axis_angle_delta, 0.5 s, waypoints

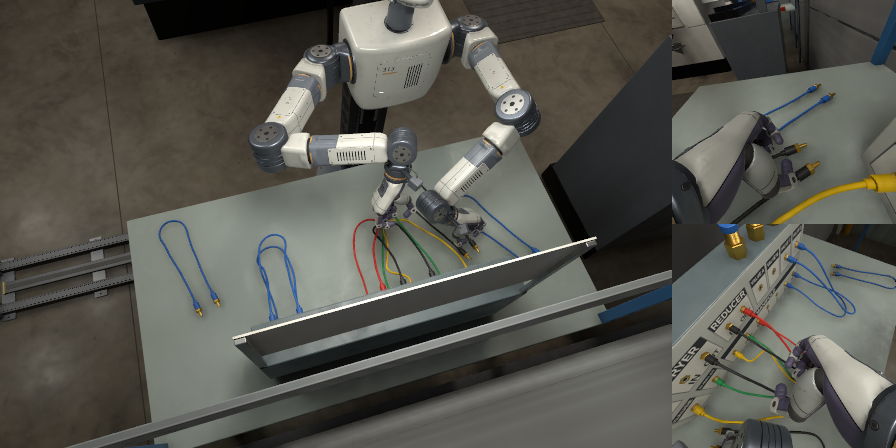R 562 -147 214, 38 44 -81, 17 -90 -41, 15, tips 17 26 107, 17 68 108, 6 43 74, -10 41 66, -21 39 60. L 607 83 32, 44 13 -89, 28 -96 0, 14, tips 17 -27 106, 17 -68 108, 6 -44 74, -10 -40 66, -21 -39 60. Base. Camera 981 -472 1350, -37 13 -92, 28 96 2

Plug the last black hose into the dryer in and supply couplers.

right position: 0.0 0.0 0.0; gripper: 1.5; thumb: 0.0 0.0 0.0; index: 0.0 0.0 0.0; middle: 0.0 0.0 0.0; ring: 0.0 0.0 0.0; little: 0.0 0.0 0.0
left position: 0.6 3.0 -3.7; gripper: 1.5; thumb: 0.0 0.0 0.0; index: 0.0 0.0 0.0; middle: 0.0 0.0 0.0; ring: 0.0 0.0 0.0; little: 0.0 0.0 0.0
base: 0.0 0.0 0.0
